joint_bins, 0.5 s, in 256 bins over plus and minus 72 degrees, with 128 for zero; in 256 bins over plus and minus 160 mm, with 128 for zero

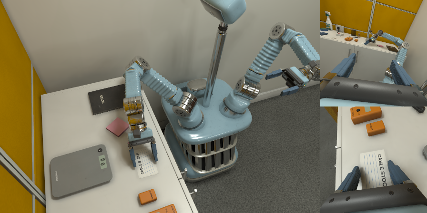R joints -40 -34 -49 100 142 -57 -11, 390 -536 18, 67 -4 -74, -7 -100 0, 76. L joints -30 -19 -22 117 60 76 89, 311 87 165, 0 -100 -7, -100 0 5, 94. Torso joints 238. Camera 849 -644 872, -62 23 -75, 34 94 1

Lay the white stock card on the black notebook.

129 129 134 119 130 117 127 203 128 128 128 128 128 128 128 255 128
